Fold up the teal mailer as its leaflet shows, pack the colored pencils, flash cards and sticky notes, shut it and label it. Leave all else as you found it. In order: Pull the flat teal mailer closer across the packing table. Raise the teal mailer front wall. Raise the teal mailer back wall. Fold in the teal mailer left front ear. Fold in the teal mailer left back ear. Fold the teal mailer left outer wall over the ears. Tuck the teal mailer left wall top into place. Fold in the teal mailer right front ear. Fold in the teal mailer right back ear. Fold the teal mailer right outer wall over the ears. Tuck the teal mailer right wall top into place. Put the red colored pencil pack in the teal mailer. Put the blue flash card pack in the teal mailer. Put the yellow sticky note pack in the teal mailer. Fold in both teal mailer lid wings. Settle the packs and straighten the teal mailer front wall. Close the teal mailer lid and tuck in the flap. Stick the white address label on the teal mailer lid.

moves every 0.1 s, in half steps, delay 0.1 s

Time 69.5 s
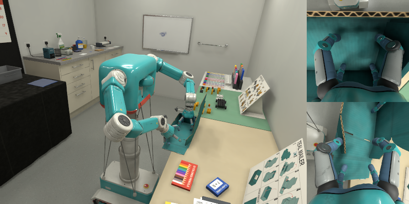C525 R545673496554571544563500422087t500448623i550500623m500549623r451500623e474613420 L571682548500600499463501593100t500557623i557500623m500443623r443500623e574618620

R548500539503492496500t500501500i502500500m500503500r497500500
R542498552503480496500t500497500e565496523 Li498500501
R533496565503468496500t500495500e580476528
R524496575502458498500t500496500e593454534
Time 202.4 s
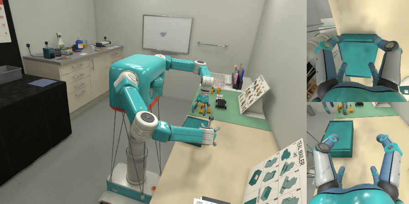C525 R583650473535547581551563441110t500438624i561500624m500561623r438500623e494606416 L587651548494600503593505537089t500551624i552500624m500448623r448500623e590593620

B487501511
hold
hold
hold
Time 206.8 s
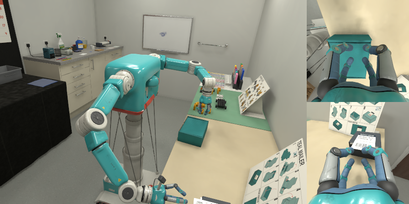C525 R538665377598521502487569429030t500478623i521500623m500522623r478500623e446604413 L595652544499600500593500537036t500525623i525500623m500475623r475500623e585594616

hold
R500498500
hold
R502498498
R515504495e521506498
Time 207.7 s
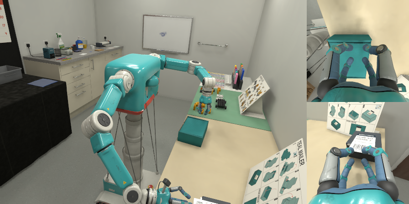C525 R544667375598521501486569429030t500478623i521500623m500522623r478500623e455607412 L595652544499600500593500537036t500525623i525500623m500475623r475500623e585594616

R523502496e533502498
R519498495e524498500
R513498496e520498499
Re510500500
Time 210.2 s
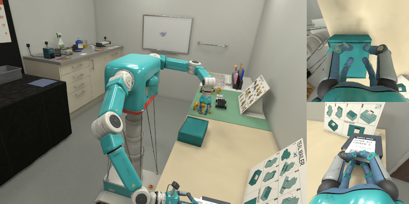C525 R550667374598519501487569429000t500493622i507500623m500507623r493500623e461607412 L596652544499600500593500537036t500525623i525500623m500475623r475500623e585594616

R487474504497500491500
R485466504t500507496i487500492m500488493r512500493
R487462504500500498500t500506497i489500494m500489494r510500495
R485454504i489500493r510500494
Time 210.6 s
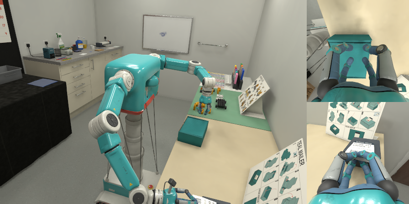C525 R547662374599515501490569428000t500493622i507500623m500507623r493500623e457603411 L595652544499600500593500537036t500525623i525500623m500475623r475500623e585594616

R481446505501500504500
R477444506503500509500t500507496r511500494
R474454510503500509500
R479470519503500509500
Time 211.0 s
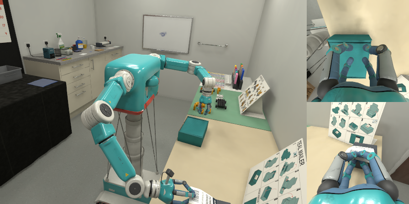C525 R543651375598519500487569429001t500493622i507500623m500507623r493500623e451590411 L595652544499600500593500537036t500525623i525500623m500475623r475500623e585594616

R490486535501500506500
R500494557501502504500
R511498579
R520498597500502502500
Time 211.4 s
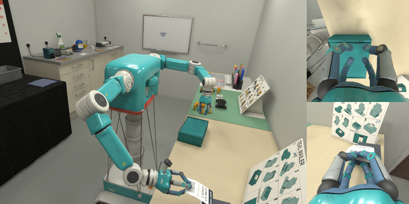C525 R542649385597523499483570430001t500493622i507500623m500507623r493500623e448583411 L595652544499600500593500537036t500525623i525500623m500475623r475500623e585594616

R529498615501504504500
R535500626
R538500634500502502500
R537500636500504502500e525532494 Le500500500
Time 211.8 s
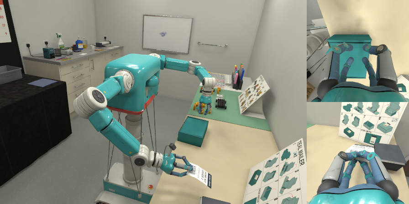C525 R549650411597525497480570431001t500493622i507500623m500507623r493500623e448585411 L595652544499600500593500537036t500525623i525500623m500475623r475500623e585594616

R535498636502504502500
R534498632499504504500
R529500627499504504500
R522500619
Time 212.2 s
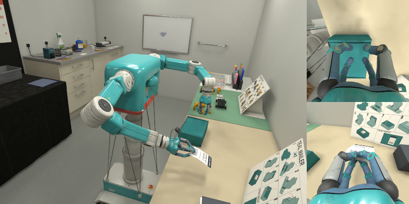C525 R557650440596527494476570432000t500493622i507500623m500507623r493500623e458597410 L595652544499600500593500537036t500525623i525500623m500475623r475500623e585594616

R520500619501502504500
R517500623501504504500e585586523
R516500629499504504500e597596539
R516498631500504502500e601604560
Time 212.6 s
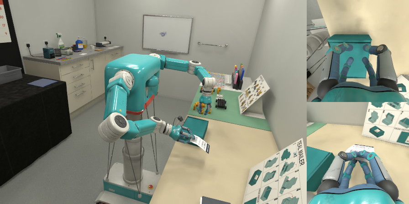C525 R562650467595529492473570434000t500493622i507500623m500507623r493500623e476616415 L595652544500600500593500537036t500525623i525500623m500475623r475500623e585594616

R516498631502504502500e602602581
R514498632501504504500e601596599
R513498626499504504500i489499494m500488493r511499494e589580609
R512498618502504502500e574564610
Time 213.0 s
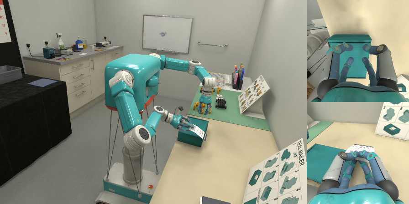C525 R566651496594532489469569435000t500493622i507500623m500507623r493500623e498637436 L595652544499600500593500537036t500525623i525500623m500475623r475500623e585594616

R510498607502504500500e546566611
R506498592e512570608
R506498572502502502500e494558590
R503496551e492536568 L498496500
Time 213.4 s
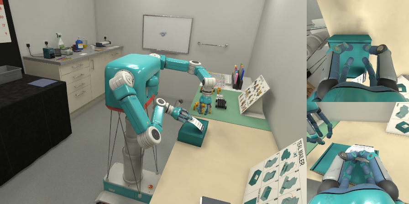C525 R568651518593533487467569436000t500493622i507500623m500507623r493500623e503651458 L595652544499600500593500537036t500525623i525500623m500475623r475500623e585594616

R501496527e496518536
R501498508i489499494r510499494e498504510
Ri489499494r510499494
Ri489499494r510499494
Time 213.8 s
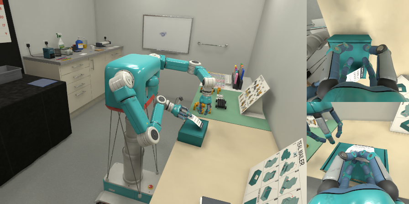C525 R569651523593534487466569437000t500493622i507500623m500507623r493500623e503653463 L595652544499600500593500537036t500525623i525500623m500475623r475500623e585594616

R496502499i489499494r510499494
R496512499i489499494r510499494
R494522499i489499494r510499494 L497498493498502498500
R494526499i489499494r510499494 L494498475497502491500
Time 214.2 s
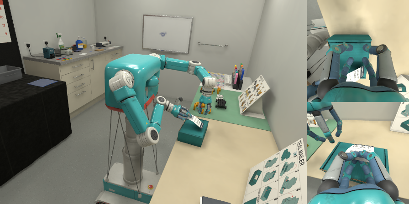C525 R569653523593534487466569437000t500493622i507500623m500507623r493500623e501653462 L595652544500600500593500537036t500525623i525500623m500475623r475500623e585594615

R494526501i489499494r510499495 L492500452494500487500
R494524501i489499494r510499495 L489504425491498480500
R493522503i489498494r510498495 L483508410492500478500
R493520503i489498494r510498494e496502499 L479510411493500481500
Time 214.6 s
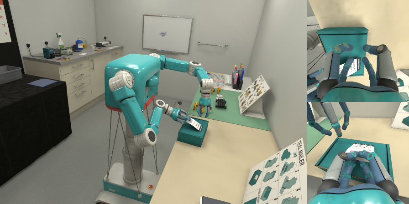C525 R567660523593534487466569437000t500493622i507500623m500507623r493500623e498655462 L594653531511599495593492537036t500525623i525500623m500475623r475500623e583595604

R493514503i489498494r510498494 L477516421494500487500
Ri489498494r510498494 L474522441
R498500502i489498494r510498494 L473526459498500498500
Ri489498494r510498495 L480528476
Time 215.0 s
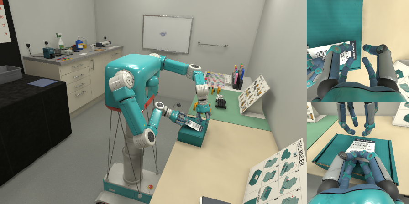C525 R567662523593534487466569437000t500493622i507500623m500507623r493500623e498655462 L588658515518598492592486537036t500525623i525500623m500475623r475500623e579598591

Ri489498494r510498495 L490526490
Ri489498494r510498495 L496526499
R500498500i489498494r510498494 L500522502
Ri489498494r510498494 L498516502
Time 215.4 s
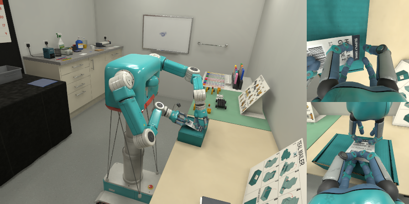C525 R567663523593534487466569437000t500493622i507500623m500507623r493500623e497655462 L587664513519598492592486537036t500525623i525500623m500475623r475500623e578602589

Ri489498494r510498494 L498514502
Ri489498494r511500493
Ri489498494
Ri489498494 Li502500502m500497502
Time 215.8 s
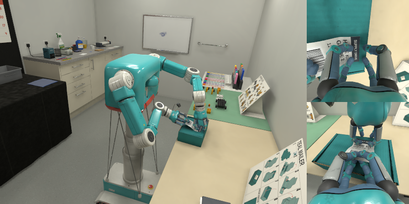C525 R567663523593534487466569437001t500493622i507500623m500507623r493500623e497655462 L586665513519598491592486537034t500525623i523500622m500477622r475500623e577602589

Ri489498494
Rt500505497i493499496m500492495r508500496 L502512502i503500502m500496502
Rt500501499i498500499m500498499r502500499 L502514502
Rt500499500i501500500m500501500r499500500 L502516502m500496503
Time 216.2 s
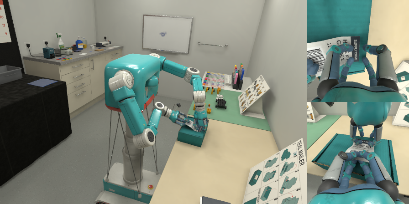C525 R567663523593534487466569437001t500493623i507500623m500507623r493500623e497655462 L586665513518598492592486537034t500525623i523500622m500477622r475500623e577602589

Rt500498500i502500500m500502500r498500500 Li504500502m500495503
Rt500497500i503500500m500504500r497500500 Li504500503
Rt500496500i504500500m500504500r496500500 Lm500494503
Rt500496500m500505500 Li505500503
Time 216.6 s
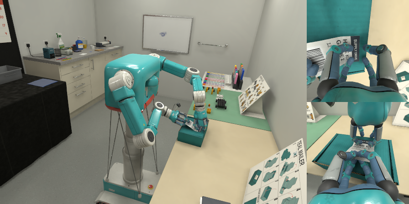C525 R567662524593534487466570437006t500490623i510500623m500509623r490500623e498655462 L586665513518598491592486537034t500525623i523500622m500477622r475500623e577602589

Rt500498500 Lm500493503
Rm500505501
Rt500501500 Li506500503
Lm500492504
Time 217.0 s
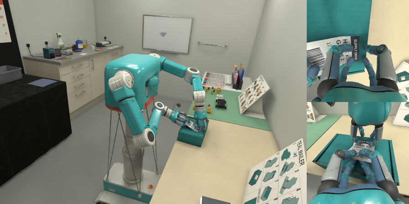C525 R567662524593534487466570437011t500487623i512500623m500511622r488500623e498655462 L586665513518598492592486537034t500525623i523500622m500477622r475500623e577602589

R498498498m500504501 Li507500503
Lm500491504
R496498499 Li507500503m500490504
R494498501
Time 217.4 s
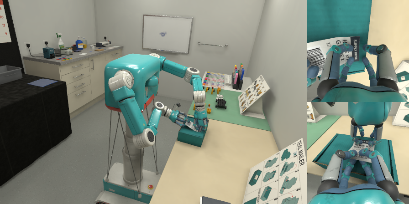C525 R566662524593534487466569437012t500488623i512500623m500513623r488500623e497655462 L586665513518598491592486537034t500525623i523500623m500478623r475500623e577602589

R493498503 L501518504m500489504
R491498503 Li508500504
R491498503m500499500r501500499 Lm500488504
R493498505m500498500
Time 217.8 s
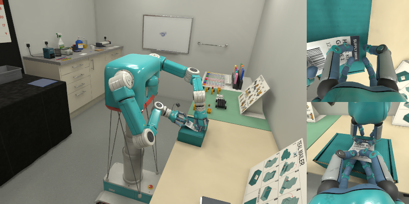C525 R565663524593534487466569437014t500488623i512500623m500516624r486500624e497656462 L586665513518598491592486537034t500525623i523500623m500478623r475500623e577602589

R493496505500500500500m500497499r502500498 Li509500503m500487503
R493496505m500496499
Rr502500498 Lm500486503
Li510500504m500486504
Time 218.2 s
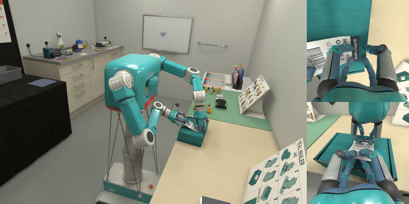C525 R564663524593534486466569436013t500488623i512500623m500515624r487500623e496656463 L586665513518598492592486537034t500525623i523500623m500477623r475500623e577602589

Rm500496499r502500499 Lm500485504
Rm500497498
Rm500497498
Li511500504m500484504
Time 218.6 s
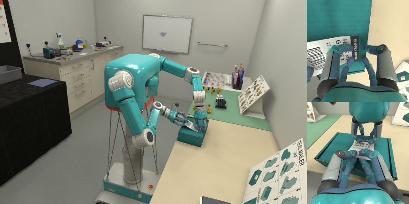C525 R564662524593534487466569436012t500488623i512500623m500513624r488500622e496656463 L586665513518598492592486537034t500525623i523500623m500477623r475500623e577602589

Rm500497498r500500501
Lm500483504
Rt500499500i501500500m500501500r499500501 Li512500504
Rm500503501r499500500 Lm500483504
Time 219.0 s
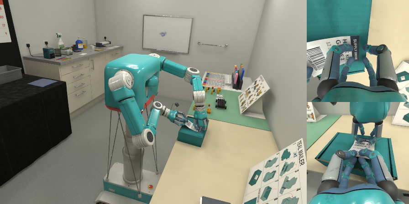C525 R564662525593534487466569436009t500488623i512500623m500511622r488500623e496656463 L586665513518598492592486537034t500525623i523500623m500477623r475500623e577602589

R500500500r499500500 Lm500482504
R498498500t500499500m500502501r499500500 Li513500504
R498498500
R498498502 Lm500481504
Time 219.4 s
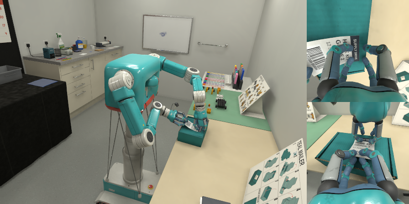C525 R563662525593534487466569437013t500487623i513500623m500513623r487500623e496656463 L586665513518598492592486537035t500525623i524500623m500477623r475500623e577602589

R498500502
R498500502 Li514500504
Lm500481504
hold
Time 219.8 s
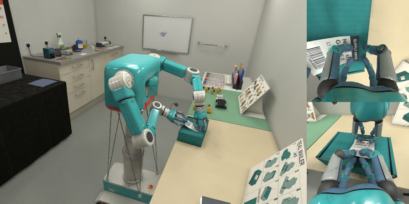C525 R563663525593534487466569437014t500486623i513500624m500514623r487500623e496657463 L586665513518598491592486537035t500525623i524500623m500476623r475500623e577602589

Lm500481504
hold
Li515500503m500480504
hold
R502498498
hold
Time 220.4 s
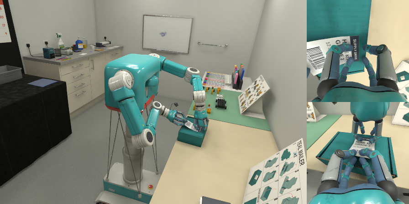C525 R563663525593534487466569437014t500486623i513500624m500514623r487500623e496657463 L586665513518598491592486537036t500525623i525500623m500475623r475500623e577602589

R502498498
Li514500504
hold
Rt500497500i503500499m500503500r497500500
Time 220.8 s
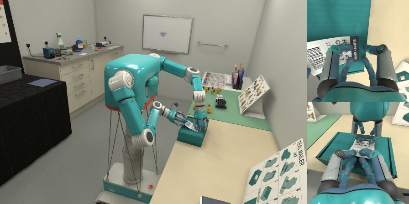C525 R563662525593534487466569437014t500486623i513500624m500514623r487500623e496657463 L587665513518598491592486537036t500525623i525500623m500475623r475500623e578602589

R496498501t500495500i505500499m500505500r494500500
R487498506i505500500r495500500
R478498510 L500518502
R474498512 L500514502i513500504
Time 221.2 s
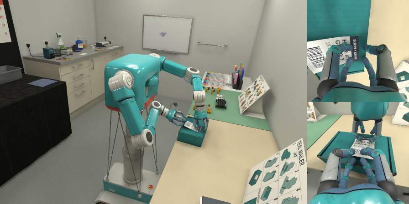C525 R560662526593534487466569436023t500482623i518500623m500518623r482500623e495657464 L587665513518598491592486537037t500525623i525500623m500475623r475500623e577602589

R466508519499494504500e493504505 L502504502
R461518526496486510500 L504496501
R468530523494476511500 L513496498
R477540516496468510500 L519500493i506500500m500491501
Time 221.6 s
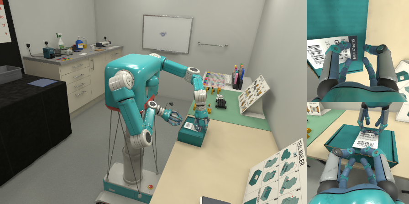C525 R553667531592539496469566431024t500481623i518500623m500518623r482500623e493658463 L588664512518598492592486537049t500525623i534500626m500463626r475500623e577601589

R491546505499462506500 L517506493i501500500m500497501
R503550492500458502500e505460424 L509512495i497500499m500503500
R508538487500468500500e509462439 L504516499i494500498m500507500
R512520490500484500500 L504518501i492500498m500509500
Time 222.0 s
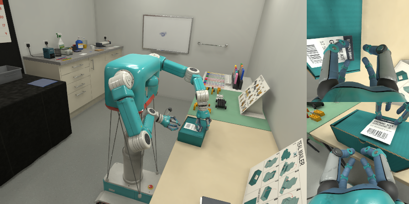C525 R552676531589541520487565425024t500481623i518500623m500518623r482500623e493651450 L590664511517598491592487536050t500525623i534500626m500461625r475500623e577601587

R513508494500494500500 Li492500498m500511499
R513500494 L505516505i494500498m500512499
R509498495 L499516508i495500499m500514499e501498504
L489514514m500514499
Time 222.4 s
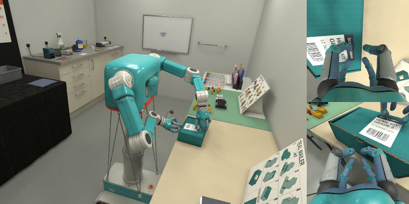C525 R554678530589541522489565424024t500481623i518500623m500518623r482500623e494650448 L588664511517598490592488537042t500525623i526500623m500469624r475500623e577601588

L480512519m500512499
L468510519m500507499
L460508519i503500501m500502500
L454506520i505500502m500498501
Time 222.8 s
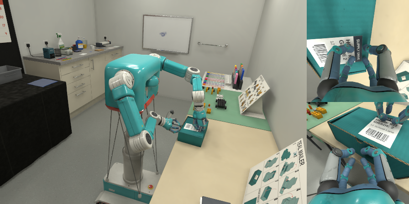C525 R555678530589541522489565424024t500481623i518500623m500518623r482500623e494650448 L583666514519598491592486537028t500525623i520500621m500483621r475500623e578601590

L452506522i507500502m500496502
L453506522i508500503m500494502
L456506521i509500503m500492502
L460504519i510500504m500491503
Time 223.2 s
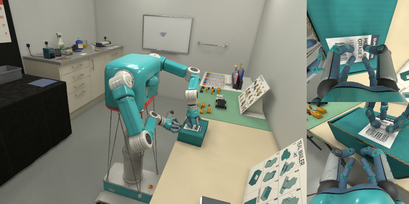C525 R555678530589541522489565424024t500481623i518500623m500518623r482500623e494650448 L574666518519598491592485537029t500525623i520500621m500482622r475500623e579602593

L465504516m500490503
L471506513i511500503m500490503
L482506509i511500503m500490502
Lm500490502
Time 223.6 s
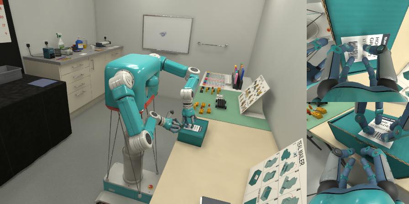C525 R555678530589541522489565424024t500481623i518500623m500518623r482500623e494650448 L569666521519598492592485537033t500525623i523500622m500479622r475500623e579602594

Li511500503m500490502
L495506503m500490503
hold
Li511500503m500490503
Li511500503
Li511500503
R498498502 Lm500490503
Li512500503
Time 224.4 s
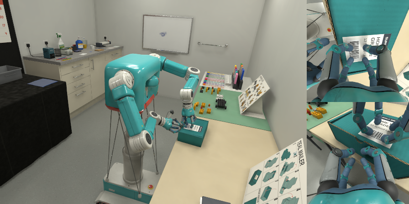C525 R555678530589541522489565424024t500481623i518500623m500518623r482500623e494650448 L568666521519598492592485537035t500525623i524500623m500476622r475500623e579602594

Lm500489503
hold
L497500504i511500504
L497484504m500489504
R496496501 L499468508m500492503
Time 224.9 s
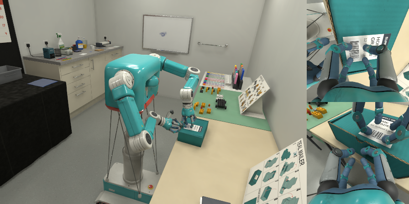C525 R555678530589541522489565424024t500481623i518500623m500518623r482500623e494650448 L568664521519598492592486537043t500525623i532500626m500469625r475500623e580602594

R485494505 L504454513i499500500m500502500
R474494510 L512452526i492500498m500508498
R468490511 L522454550i491500497m500509497
R467484504 L535456577i493500497
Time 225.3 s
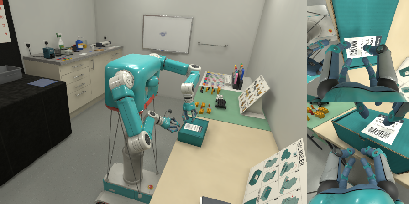C525 R550677532589541522489565425024t500481623i518500623m500518623r482500623e491652449 L571655527519598492592485537039t500525623i528500625m500472624r475500623e583596601

R465474490 L545458601
R464468473e485486471 L550462612
R467468468e486482465 L552466612
R477474472 L547472604
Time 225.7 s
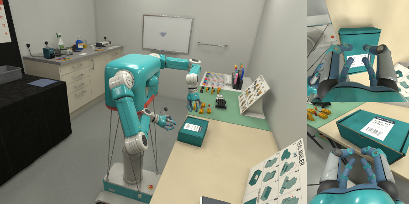C525 R542671527589541522489565425024t500481623i518500623m500518623r482500623e488650444 L582647551519598492592485537036t500525623i525500623m500475623r475500623e586590626

R487486483 L538476586
R495494495 L524482559
L511490528
R500498500
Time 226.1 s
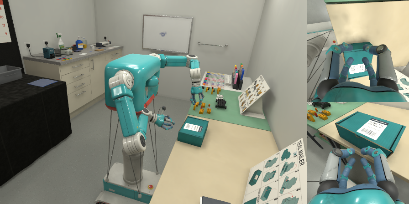C525 R541669525589541522489565424024t500481623i518500623m500518623r482500623e486649442 L588643564519598492592485537036t500525623i525500623m500475623r475500623e583587641

hold
hold
hold
hold
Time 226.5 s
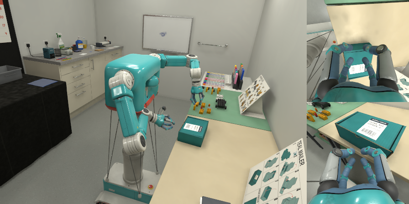C525 R541669525589541522489565424024t500481623i518500623m500518623r482500623e486649442 L588643564519598492592485537036t500525623i525500623m500475623r475500623e583587641

L500498500
hold
L500498500
hold
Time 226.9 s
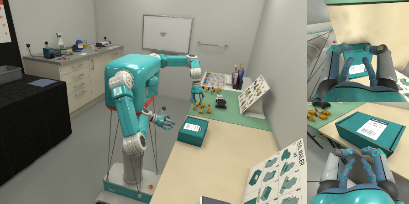C525 R541669525589541522489565424024t500481623i518500623m500518623r482500623e486649442 L589643564519598492592485537036t500525623i525500623m500475623r475500623e583587641

hold
